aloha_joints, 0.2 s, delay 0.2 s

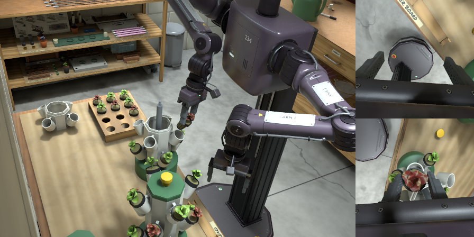R joints 118 4 -107 115 -64 9 -93, 363 68 298, 17 8 -98, 89 41 19, 44. L joints 95 79 -112 130 -76 -10 3, 324 307 188, 0 0 -100, 69 -72 0, 110. Torso joints 844. Base. Camera 926 983 1138, -39 -68 -62, -89 44 8
[1.660, 1.384, -1.958, 2.270, -1.326, -0.182, 0.057, 1.00, 2.067, 0.062, -1.865, 2.000, -1.115, 0.150, -1.623, 0.40, 0.844, 0.000, 0.000, 0.000]

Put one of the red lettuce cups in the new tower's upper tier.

[1.660, 1.388, -1.959, 2.270, -1.324, -0.182, 0.052, 1.00, 2.057, 0.051, -1.876, 1.991, -1.112, 0.140, -1.626, 0.36, 0.844, 0.000, 0.000, 0.000]
